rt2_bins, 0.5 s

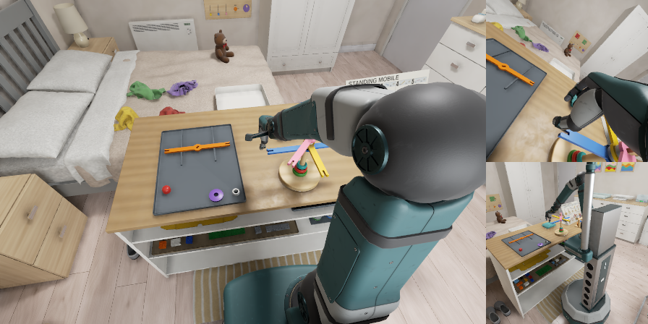R 558 49 989, 15 10 -98, 99 -6 14, 25, tips 15 19 124, 15 74 125, 6 44 74. Base. Head -6 50. Camera 17 166 1525, 64 -6 -77, -10 -100 0

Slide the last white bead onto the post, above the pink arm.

0 87 171 58 161 141 117 187 128 128 128 128 128 128 128 128 128 128 128 128 128 128
